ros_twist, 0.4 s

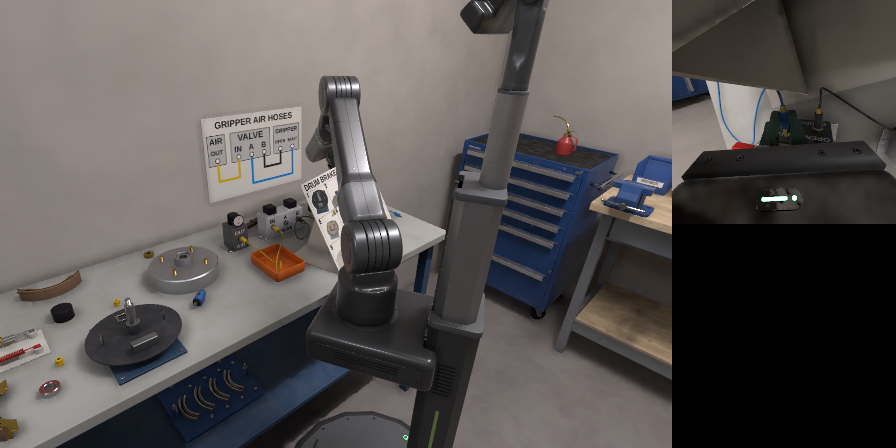R 311 -602 955, -18 -23 -96, 42 86 -29, 13. Base. Camera -117 801 1568, 28 -85 -45, -94 -33 4

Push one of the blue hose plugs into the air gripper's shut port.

twist: {linear: {x: -0.011, y: -0.001, z: -0.091}, angular: {x: 0.00, y: -0.02, z: -0.05}}
gripper: {position: 0.000}
cmd_vel: {linear: {x: 0.000, y: 0.000}, angular: {z: 0.000}}
